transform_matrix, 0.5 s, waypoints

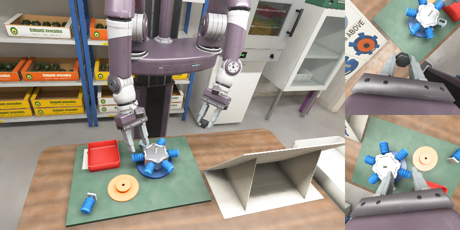R 384 -264 128, 41 15 -90, 34 -94 0, 50. L 389 1 168, 19 -39 -90, -90 -43 -1, 36. Base. Camera 876 -433 656, -69 40 -60, 42 90 12
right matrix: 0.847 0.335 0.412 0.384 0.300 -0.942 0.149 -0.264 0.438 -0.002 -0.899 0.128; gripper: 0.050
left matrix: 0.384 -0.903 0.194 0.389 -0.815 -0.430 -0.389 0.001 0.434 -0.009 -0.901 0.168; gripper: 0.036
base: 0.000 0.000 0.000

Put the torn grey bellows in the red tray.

right matrix: 0.846 0.344 0.408 0.337 0.304 -0.939 0.160 -0.223 0.438 -0.012 -0.899 0.115
left matrix: 0.383 -0.903 0.195 0.389 -0.814 -0.430 -0.390 0.001 0.436 -0.010 -0.900 0.169; gripper: 0.000
